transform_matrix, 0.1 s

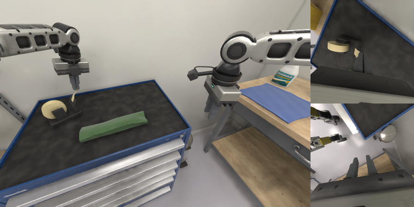R 410 -189 122, 0 0 -100, 100 0 0, 24. L 571 359 127, -5 25 -97, 69 -69 -22, 1. Base. Head 0 40. Camera 125 0 402, 76 0 -64, 0 -100 0
right matrix: 0.000 1.000 -0.004 0.410 1.000 0.000 -0.004 -0.189 -0.004 -0.004 -1.000 0.122; gripper: 0.024
left matrix: 0.724 0.688 -0.050 0.571 0.676 -0.692 0.254 0.359 0.140 -0.218 -0.966 0.127; gripper: 0.001
base: 0.000 0.000 0.000
head: 0.000 0.700

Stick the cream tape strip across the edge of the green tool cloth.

left matrix: 0.720 0.693 -0.025 0.566 0.679 -0.698 0.228 0.364 0.141 -0.181 -0.973 0.134; gripper: 0.000
